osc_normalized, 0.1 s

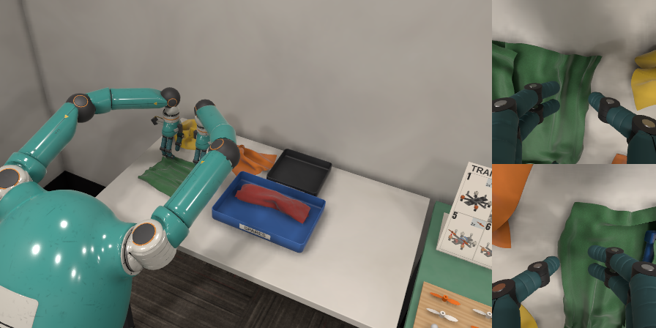R 636 -97 50, 0 0 -100, -100 4 0, 31, tips 0 -25 145, 12 23 146, -12 24 147. L 640 44 52, 0 -1 -100, 100 -3 0, 32, tips 0 25 146, 12 -24 147, -12 -24 146. Base. Camera -546 -745 1163, 71 29 -64, 42 -91 5

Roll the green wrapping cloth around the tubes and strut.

[0.000, 0.001, -0.012, 0.000, 0.000, 0.000, 0.50, 0.000, 0.000, 0.000, 0.000, 0.000, 0.000, 0.000, 0.000, 0.000, -0.005, 0.005, -0.014, 0.000, 0.000, 0.000, 0.49, 0.000, 0.000, 0.000, 0.000, 0.000, 0.000, 0.000, 0.000, 0.000, 0.000, 0.000, 0.000]
